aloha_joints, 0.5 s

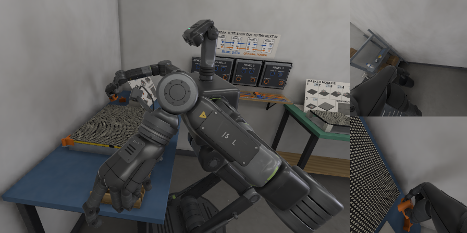R joints 109 82 -117 90 -131 60 -154, 455 -637 136, -19 -48 -85, 96 -25 -7, 0, tips 12 39 123, 26 54 125, 7 45 63, -10 42 56, -22 42 51. L joints 136 92 -95 119 75 -101 50, 358 474 347, 0 0 -100, -86 -51 0, 95, tips 15 8 124, 24 -101 126, 7 -101 125, -10 -40 66, -22 -39 60. Torso joints 255. Base. Camera 339 729 651, -23 -87 -44, -97 23 7
[2.366, 1.614, -1.654, 2.078, 1.312, -1.765, 0.864, 0.99, 0.015, 0.008, 0.124, 0.024, -0.101, 0.126, 0.007, -0.101, 0.125, -0.010, -0.040, 0.066, -0.022, -0.039, 0.060, 1.904, 1.438, -2.034, 1.573, -2.284, 1.047, -2.683, 0.00, 0.012, 0.039, 0.123, 0.026, 0.054, 0.125, 0.007, 0.045, 0.063, -0.010, 0.042, 0.056, -0.022, 0.042, 0.051, 0.255, 0.000, 0.000, 0.000]

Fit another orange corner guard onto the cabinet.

[2.366, 1.614, -1.654, 2.078, 1.312, -1.764, 0.864, 0.98, 0.015, 0.008, 0.124, 0.024, -0.101, 0.126, 0.007, -0.102, 0.125, -0.010, -0.040, 0.066, -0.021, -0.039, 0.059, 1.928, 1.384, -2.065, 1.928, -2.385, 1.234, -2.440, 0.00, 0.022, 0.056, 0.116, 0.020, 0.036, 0.116, 0.007, 0.045, 0.062, -0.010, 0.043, 0.056, -0.021, 0.041, 0.051, 0.255, 0.000, 0.000, 0.000]
